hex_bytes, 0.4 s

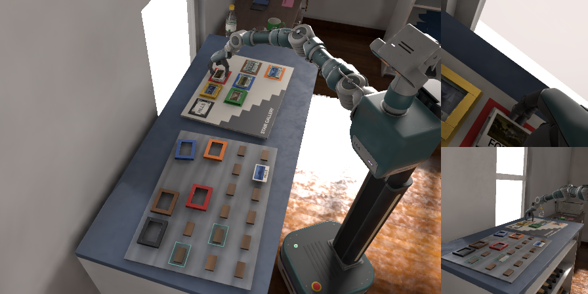R 7 1113 1462, 6 100 -4, -93 7 35, 49, tips 15 12 124, 24 76 125, 7 77 125, -10 43 56, -22 41 51. Base. Camera 1144, 1 75 66, 100 -1 0

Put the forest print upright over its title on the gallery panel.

7F78018237218197F6A3880D8027FF800800800800800800800800800800800800800800800
